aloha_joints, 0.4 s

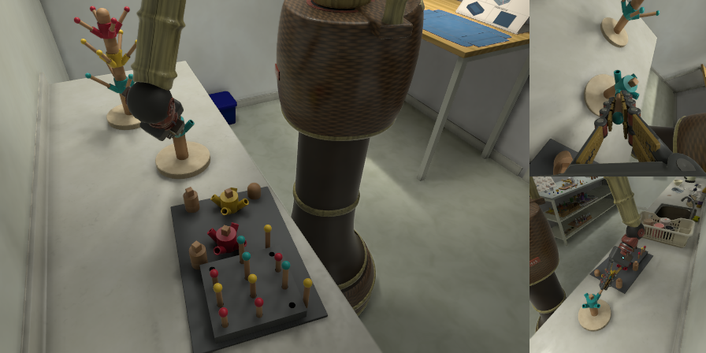R joints -38 51 32 74 -40 61 -72, 508 169 169, 0 -72 -69, -61 -55 57, 11. Torso joints 528. Base. Camera 385 1003 697, -11 -75 -65, -99 15 -1
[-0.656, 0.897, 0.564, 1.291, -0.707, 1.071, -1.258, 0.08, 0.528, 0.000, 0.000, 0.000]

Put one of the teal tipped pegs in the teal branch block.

[-0.669, 0.987, 0.471, 1.309, -0.703, 1.117, -2.223, 0.00, 0.528, 0.000, 0.000, 0.000]
